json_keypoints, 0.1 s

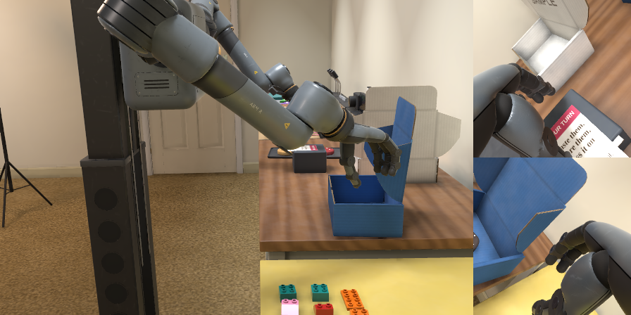R 496 -256 961, 23 13 -96, 83 49 26, 49, tips 16 14 123, 26 79 124, 6 80 125, -16 80 121. L 422 424 909, -1 0 -100, -96 28 1, 96, tips 17 10 123, 29 -102 125, 6 -104 124, -18 -103 121. Base. Camera 297 -1220 1247, -7 97 -25, 100 6 -4
{"right": {"points": [468.3, -271.9, 1076.8, 467.0, -272.7, 952.0, 524.1, -239.0, 970.1], "thumb": [16.3, 14.1, 123.3], "index": [26.5, 78.9, 124.2], "middle": [5.6, 79.6, 124.5], "ring": [-15.5, 79.9, 120.7]}, "left": {"points": [422.6, 423.7, 1029.3, 365.9, 440.2, 909.9, 477.1, 407.5, 908.8], "thumb": [17.0, 10.1, 122.8], "index": [28.6, -101.8, 124.9], "middle": [5.6, -103.5, 124.5], "ring": [-17.6, -103.2, 121.0]}, "base": [0.0, 0.0, 0.000]}

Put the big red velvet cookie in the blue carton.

{"right": {"points": [468.5, -271.8, 1076.7, 467.1, -272.7, 951.9, 524.3, -238.9, 970.0], "thumb": [16.4, 13.8, 123.3], "index": [26.1, 79.2, 124.3], "middle": [5.6, 79.4, 124.4], "ring": [-15.1, 80.1, 120.8]}, "left": {"points": [442.7, 480.1, 1028.2, 384.1, 491.1, 909.0, 498.3, 471.2, 907.4], "thumb": [17.1, 10.1, 123.1], "index": [28.3, -102.4, 124.9], "middle": [5.6, -103.0, 124.4], "ring": [-17.6, -103.4, 120.9]}}
